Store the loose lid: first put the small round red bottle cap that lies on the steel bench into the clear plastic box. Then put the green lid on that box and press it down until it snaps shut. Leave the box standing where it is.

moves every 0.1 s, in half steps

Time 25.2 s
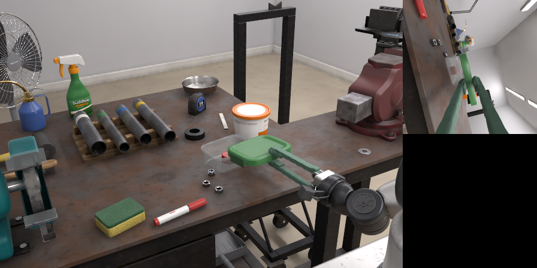C526 R539626478443495582505400497014e651585407

R442502552507502501500
R442502552509504500500
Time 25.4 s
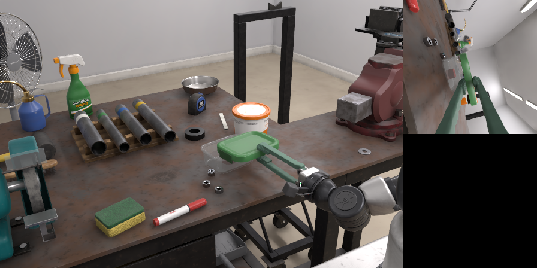C526 R531627485444492582506400494014e644588413

R445502548506504499500
R450502541505502498500
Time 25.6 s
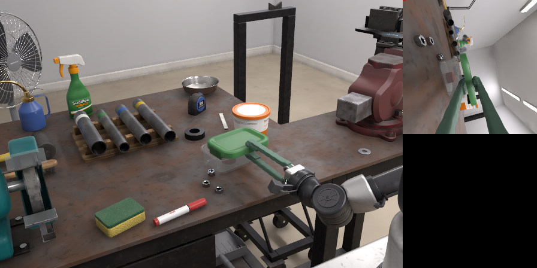C526 R524627491445490583505400492014e638591418

R471500524
R492498506
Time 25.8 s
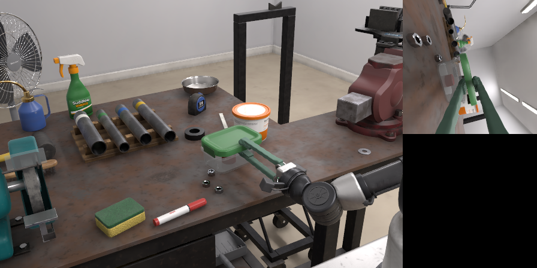C526 R522627493445489583504401490014e634592421

hold
hold
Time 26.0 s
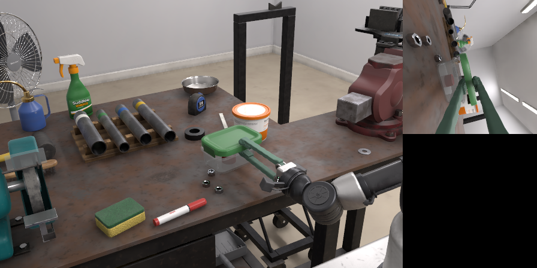C526 R522627493445490583504401491014e634591421

hold
hold
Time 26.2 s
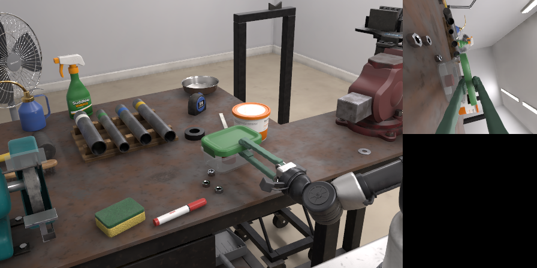C526 R522627493445490583504401491014e634591421

hold
hold
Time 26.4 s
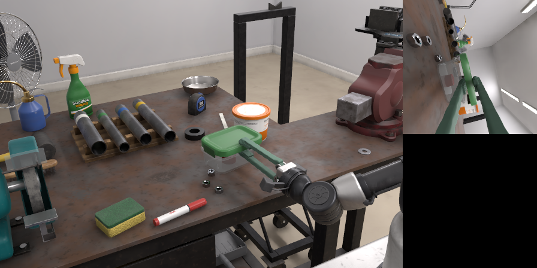C526 R522627493445490583504401491014e634591421

R501502497502502504500
R501506497
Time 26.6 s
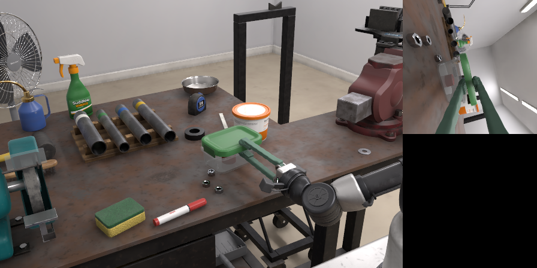C526 R522628493446489583506401490014e634592421

R501512497
R502514499
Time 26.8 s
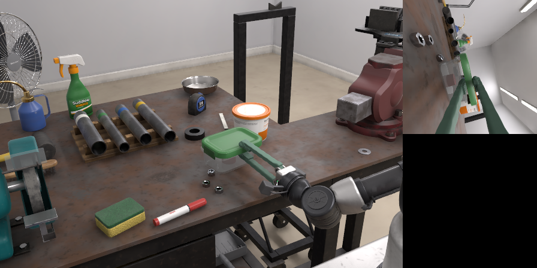C526 R522629493446488583506401490014e633594421

R502514499
R501510497
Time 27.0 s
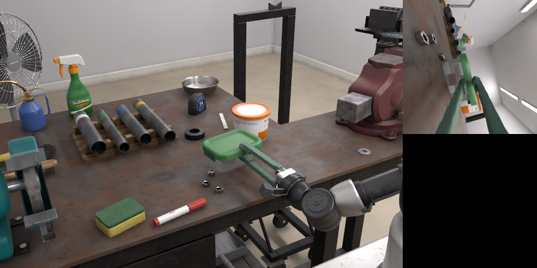C526 R522631493446488583506401490014e633595420

hold
hold
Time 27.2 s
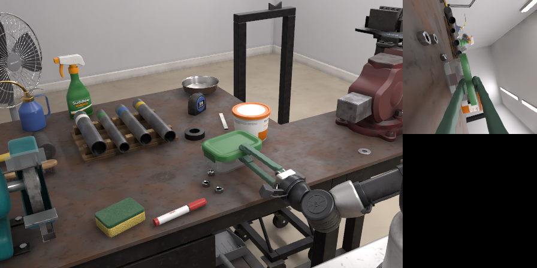C526 R522631493446488583506401490014e633596420

hold
hold
R503498497501500502536
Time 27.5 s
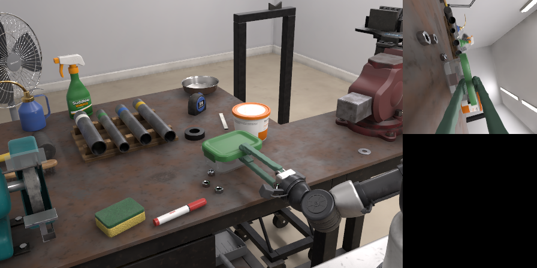C526 R522631493446488583506401490014e633596420

hold
R502498499500500500500
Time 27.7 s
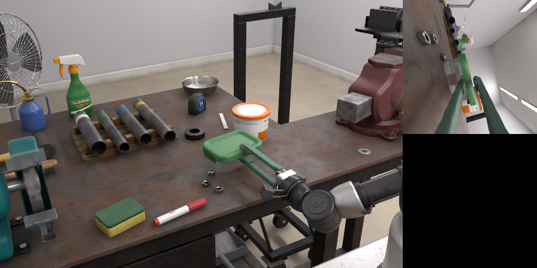C526 R522631493446488583507401490028e633596420

hold
hold
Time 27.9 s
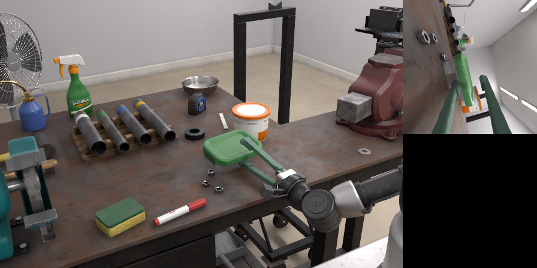C526 R522631493446488583506401490050e633596420

hold
R502498495499500498500
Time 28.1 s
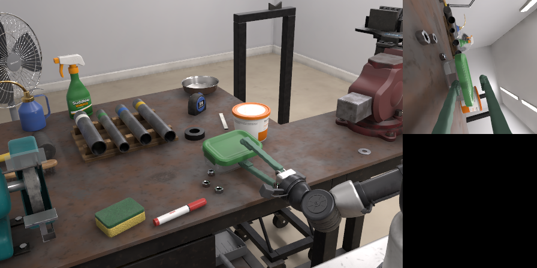C526 R522631493446488583506401490050e633596420

R507500486490500493500
R514500477482498488500
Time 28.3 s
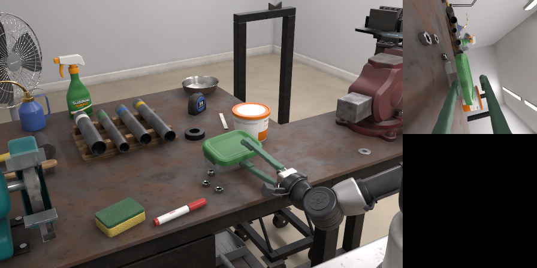C526 R523631493446492584504400493050e634594420

R511480480485498491500
R505462491
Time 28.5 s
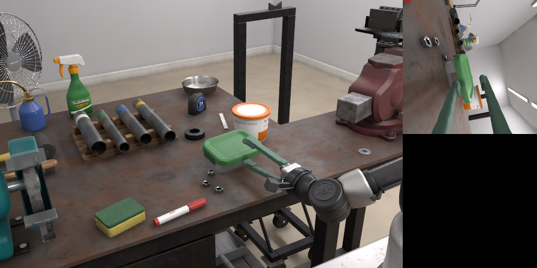C526 R524629490445499583500400499050e636587421

R496472506
R491490515
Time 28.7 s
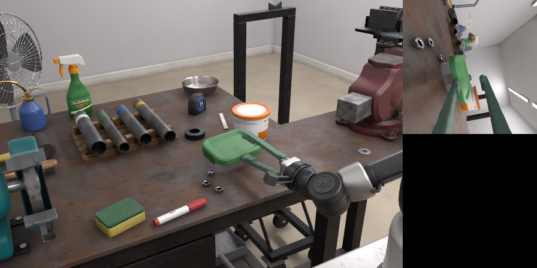C526 R523626491445499583500400500050e636584421

R489498516
R490496513499500498500
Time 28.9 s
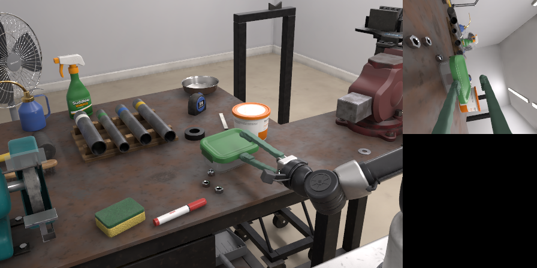C526 R522626493445499583500400500050e635584422

R496488502490500491500
R504480494479500487500
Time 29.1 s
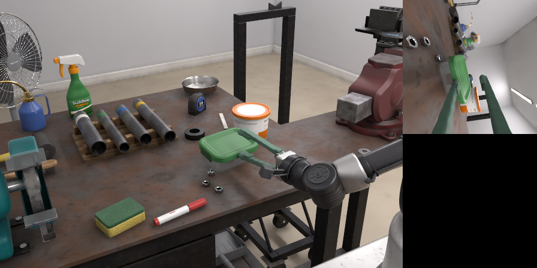C526 R522625494445506583496400505050e634580424

R504472494472500482500e477396527
R500470500470500481500
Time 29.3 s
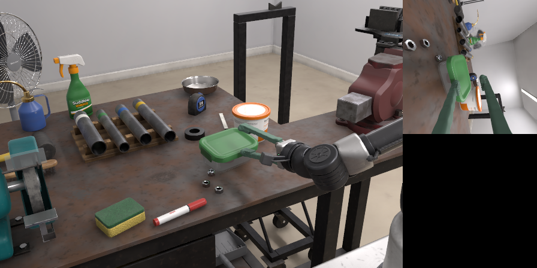C526 R522623494446515583491401513050e634569425

R496470506469500479500
R491472510469500479500
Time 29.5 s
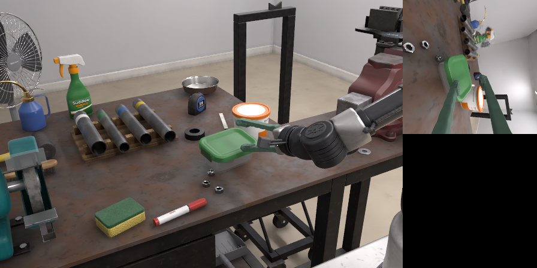C526 R522620494447529580484404524050e631554427

R489478516469500479500
R487488521469500479500
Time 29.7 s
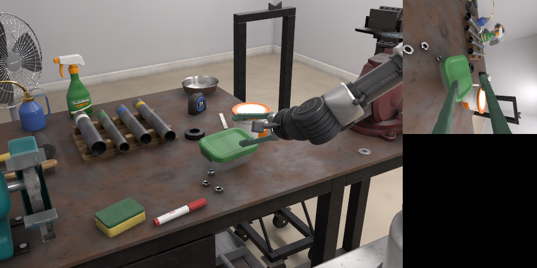C526 R520617497450545575475411537050e624538428

R484496529469502479500
R481504532469502479500
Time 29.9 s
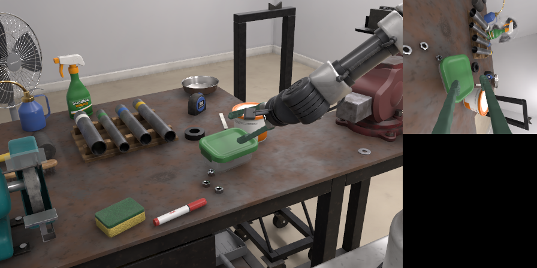C526 R518617499454553571470415544050e614525428

R479508533469500479500
R481510532469500479500
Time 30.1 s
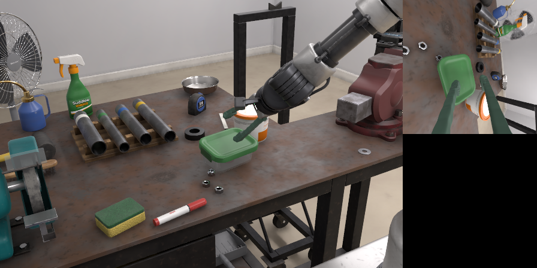C526 R515618504459567562462426556050e601515427

R485506526473502483500
R490506517478502485500
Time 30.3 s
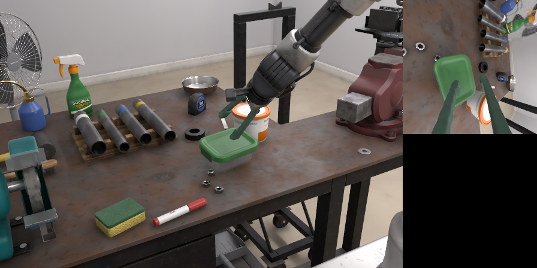C526 R512619507463575555459434562050e587507425

R497504512484502489500
R499496507
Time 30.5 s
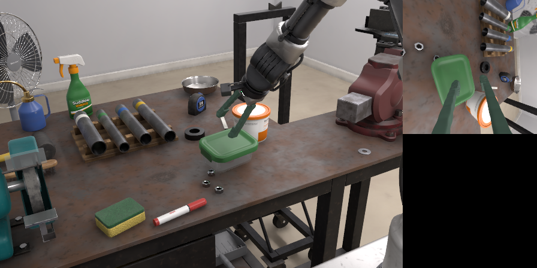C526 R511618509465578552457438565050e574502423

hold
hold
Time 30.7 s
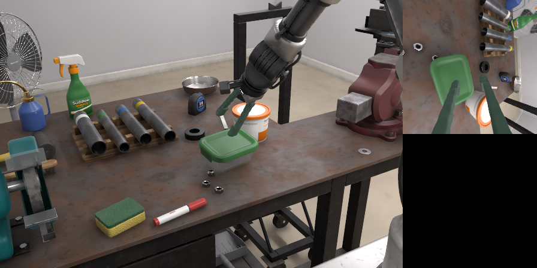C526 R511618510466578552457438565050e571501422

hold
hold
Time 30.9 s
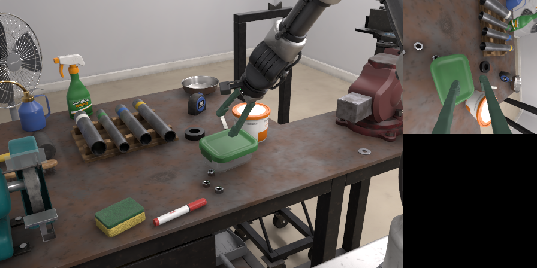C526 R511618509466579552456438565050e571501422

hold
hold
